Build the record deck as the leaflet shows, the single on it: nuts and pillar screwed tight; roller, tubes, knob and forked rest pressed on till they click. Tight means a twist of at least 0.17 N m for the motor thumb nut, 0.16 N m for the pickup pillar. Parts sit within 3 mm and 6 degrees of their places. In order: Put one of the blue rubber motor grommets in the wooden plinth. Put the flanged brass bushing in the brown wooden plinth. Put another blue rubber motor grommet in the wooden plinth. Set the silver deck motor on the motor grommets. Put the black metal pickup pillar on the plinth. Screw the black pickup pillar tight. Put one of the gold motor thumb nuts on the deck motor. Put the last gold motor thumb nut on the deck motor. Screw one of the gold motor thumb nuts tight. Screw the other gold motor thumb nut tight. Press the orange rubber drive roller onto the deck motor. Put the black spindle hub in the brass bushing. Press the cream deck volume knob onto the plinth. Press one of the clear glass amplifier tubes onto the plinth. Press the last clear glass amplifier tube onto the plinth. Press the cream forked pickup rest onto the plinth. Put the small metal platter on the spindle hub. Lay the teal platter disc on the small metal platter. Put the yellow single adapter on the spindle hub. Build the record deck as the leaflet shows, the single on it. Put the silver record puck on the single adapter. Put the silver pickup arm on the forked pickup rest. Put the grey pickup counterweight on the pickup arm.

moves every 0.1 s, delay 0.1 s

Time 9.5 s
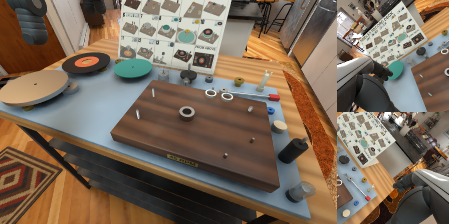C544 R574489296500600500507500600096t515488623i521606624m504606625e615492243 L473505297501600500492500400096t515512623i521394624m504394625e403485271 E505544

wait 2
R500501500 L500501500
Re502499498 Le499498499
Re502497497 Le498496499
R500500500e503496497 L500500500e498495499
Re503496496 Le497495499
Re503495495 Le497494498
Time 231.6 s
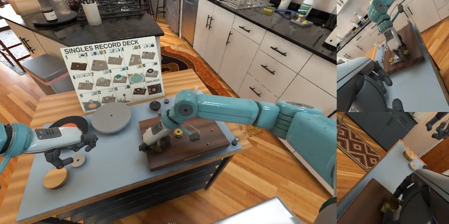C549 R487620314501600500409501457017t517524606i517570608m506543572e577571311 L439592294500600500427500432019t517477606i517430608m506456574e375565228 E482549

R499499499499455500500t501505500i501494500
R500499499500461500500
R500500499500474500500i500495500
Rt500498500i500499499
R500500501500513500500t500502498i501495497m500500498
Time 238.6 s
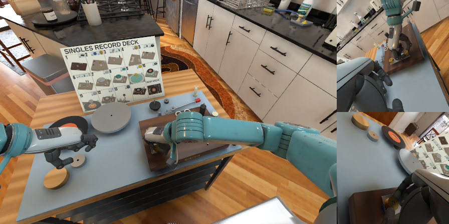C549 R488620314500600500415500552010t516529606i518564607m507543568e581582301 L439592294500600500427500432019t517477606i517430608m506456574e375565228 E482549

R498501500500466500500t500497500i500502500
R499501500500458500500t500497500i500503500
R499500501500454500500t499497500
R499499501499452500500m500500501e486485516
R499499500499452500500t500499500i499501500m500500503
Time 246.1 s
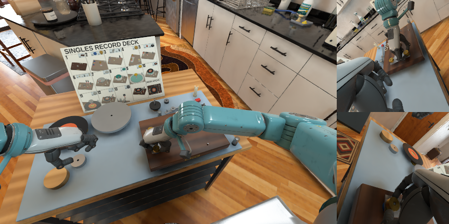C549 R488621314501600500400501502016t517525607i518567608m506544568e583574306 L439592294500600500427500432019t517477606i517430608m506456574e375565228 E482549

R499499500499452500500e480489515
R499499500499452500500i499501500m500500502
R498499499499453501500t500504500i499496500m500500505
R499499499500458501500t500505500i499495500
R499500499500465500500i500495500
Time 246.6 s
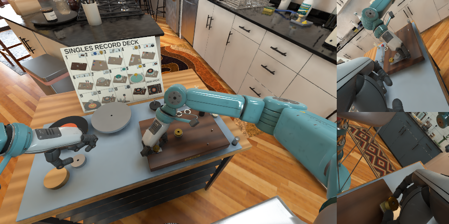C549 R487620314500600500433500426013t517527607i517566608m506544573e568570313 L439592294500600500427500432019t517477606i517430608m506456574e375565228 E482549

R500500500500480500500t500503500i500495500
R500500500500498500500t500500499i501498499
R501501500501522499500t500504497i501495497m500500497
R501501501501542499500t501508496i502491495
R501500501500552500500t501509497m500500497
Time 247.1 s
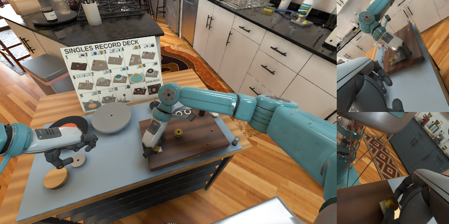C549 R487621314501600501423501436010t517529606i518564607m506544571e571571312 L439592294500600500427500432019t517477606i517430608m506456574e375565228 E482549

R501500501500555501500t502510497i502490496m500500497
R501500500500554501500m500500497e528515480
R501500499500553501500m500500497
R501500499500553501500t502510496m500500497
R501500499501549501500
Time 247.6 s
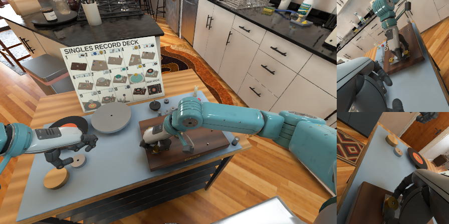C549 R488620314501600500404501528010t517529606i519564608m507544567e583579303 L439592294500600500427500432019t517477606i517430608m506456574e375565228 E482549

R500500499501531501500i501489495m500500497
hold
R499500500500502500500
Rm500501498
Rt501507497i501492497m500501499
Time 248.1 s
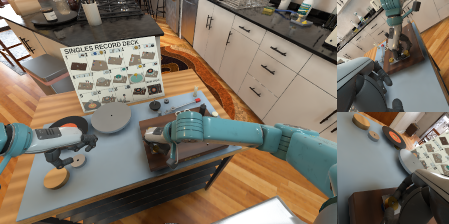C549 R488620314500600500415500553010t518529606i518564608m507544564e581583300 L439592294500600500427500432019t517477606i517430608m506456574e375565228 E482549

R499500500500502500500t500503499i500497499
R499500500500500500500t500499500i500501500m500499501
R499500500500487500500t500498500
R499500500500472500500t500498500i500502500
R499501500500461500500t500497500i500503500
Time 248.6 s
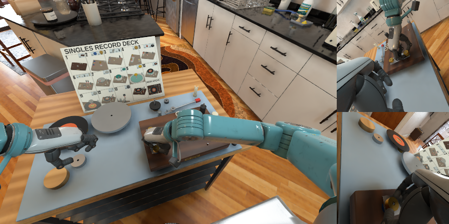C549 R488620314501600500407500536013t517527607i518565608m507544564e582580302 L439592294500600500427500432019t517477606i517430608m506456574e375565228 E482549

R499501500499455500500t499496500i499504500
R499500501499453500500t500498500m500500502e490483517
R499499501499452501500i500503500
R499499500499452501500i500502500m500500502
R499499499500453500500t500503500i500497500m500500509
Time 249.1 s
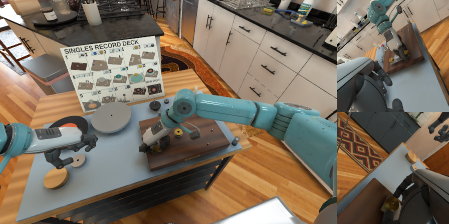C549 R487620314500600500412500453018t517524607i517570608m507544566e576572310 L439592294500600500427500432019t517477606i517430608m506456574e375565228 E482549

R499500498500457500500t500505500i500495500
R499500499500464500500
R500499500500478500500i501495500
R500499500500496500500t500500499i500498499
R500501500500520499500t500504497i501495497m500500497
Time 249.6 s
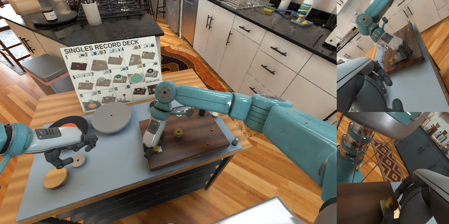C549 R487620314500600500446500416012t517528607i518565608m507544574e564570314 L439592294500600500427500432019t517477606i517430608m506456574e375565228 E482549

R501501501500540499500t501508496i502493496
R502500501501551500500i501493497m500500497
R502500500501554500500t502508497i501493497m500500497
R501500500500554501500t502510497i501490497m500500497e529513481
R501500500500554501500m500500497e517523476
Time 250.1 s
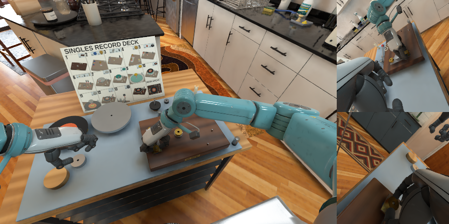C549 R488620314501600500401501488009t516529606i518564607m507544569e581574307 L439592294500600500427500432019t517477606i517430608m506456574e375565228 E482549

R501500500501553501500i502490496m500500497
R500501500501550501500t502508497i501492497
R500500500500534501500t501503499i501497499m500500501
Rt500499500i500501500
R499501500500491500500t500498500
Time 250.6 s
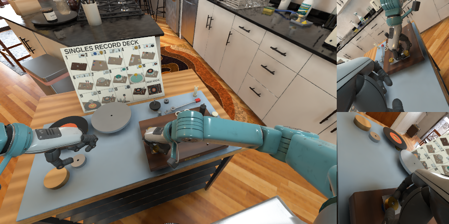C549 R488620314500600499415500553010t516529607i518564608m507544568e581585299 L439592294500600500427500432019t517477606i517430608m506456574e375565228 E482549

R499501500500474500500t500498500i500502500
R499501500500462500500t500497500i500502500
R499501500500455500500t499496500i499504499
R499500501500453500500
R499499501500452500500t499499500i499503500
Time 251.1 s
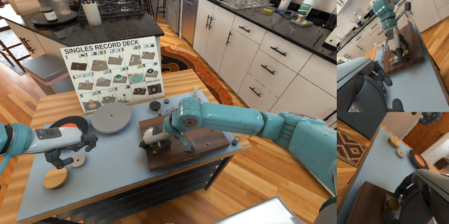C549 R488621314501600500401501488017t516524607i517568607m507544568e581575307 L439592294500600500427500432019t517477606i517430608m506456574e375565228 E482549

R499499500499452500500t501500499m500500502
R499499499499452500500t502503500i500499501m500500506
R499499499499456501500t502505500i501496501
R499499499500463500500i500495500
R499500499500477500500i501495500
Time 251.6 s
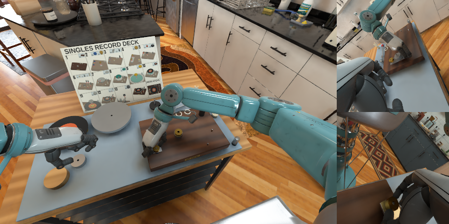C549 R487621314500600500441500419012t517528607i517566608m507544574e565571313 L439592294500600500427500432019t517477606i517430608m506456574e375565228 E482549

R500500500500494500500t500502500i500496500
R501500501500518499500t499500499i500498499
R501501501501539499500t500504498i501495497m500500497
R501501501501550500500t501508496i502491495
R501500501500554501500m500500497
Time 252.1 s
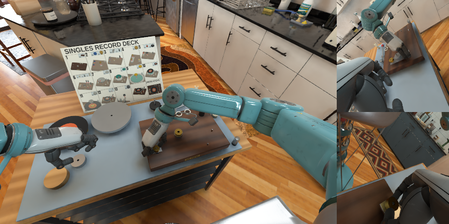C549 R487621314501600501414501449010t517529606i518563607m507544572e574572311 L439592294500600500427500432019t517477606i517430608m506456574e375565228 E482549

R502500501500554501500t502510496i502489495m500500497
R501500500500553500500m500500497
R501500499500553500500m500500497
R501500499501551501500t500508497i501490496
R500500499501536501500t500503499i500496499m499500500
